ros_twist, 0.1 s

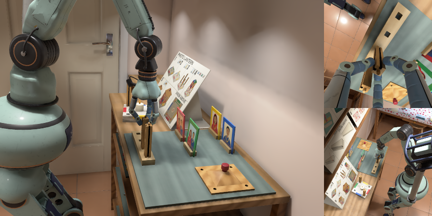R 329 -150 131, 0 0 -100, 100 0 0, 21, tips 0 -16 147, 18 10 147, -17 9 147. Base. Camera 127 -1054 533, 26 90 -35, 97 -25 6

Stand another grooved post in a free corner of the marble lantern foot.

twist: {linear: {x: 0.000, y: 0.000, z: 0.000}, angular: {x: 0.00, y: 0.00, z: 0.00}}
gripper: {position: 0.004}
thumb: {thumb_x: 0.000, thumb_y: 0.000, thumb_z: -0.013}
index: {index_x: -0.042, index_y: -0.023, index_z: -0.018}
middle: {middle_x: 0.049, middle_y: -0.025, middle_z: -0.017}
cmd_vel: {linear: {x: 0.000, y: 0.000}, angular: {z: 0.00}}
